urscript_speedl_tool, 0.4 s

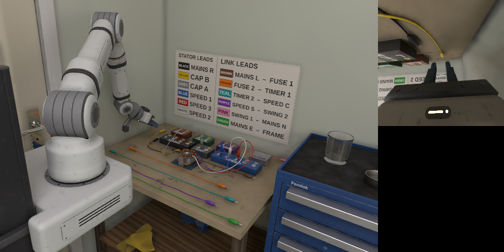R -153 540 1389, 51 62 60, -77 1 64, 23. Base. Camera 602, 1 36 93, 100 -3 0

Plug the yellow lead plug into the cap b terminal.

speedl(in_tool([0.004, 0.001, 0.006, -0.07, -0.04, -0.04]), a=5)
rq_move(202)
set_base([0.000, 0.000, 0.000])
